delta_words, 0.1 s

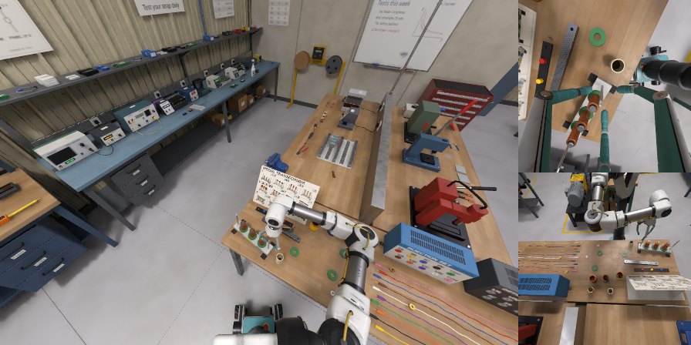R 69 957 374, 0 100 1, -63 1 -78, 56, tips 0 -35 199, 30 17 199, -30 17 199. Base. Camera 1137, 0 73 68, 100 0 0

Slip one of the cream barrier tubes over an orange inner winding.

R right 37 down 39 near 31 tipaway 0 open 1t500500500i500500500m500500500 B500500500
